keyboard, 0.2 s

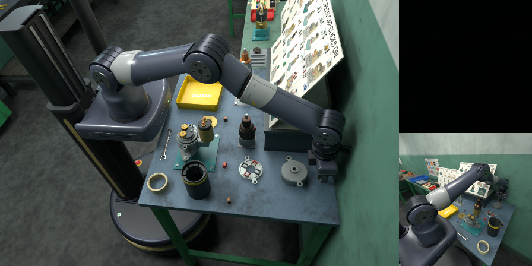R 267 776 440, 13 99 -3, -16 -1 -99, 21. Base. Camera 793, -11 76 64, 99 14 0

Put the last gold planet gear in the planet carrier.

> a1 r6 w1 x7
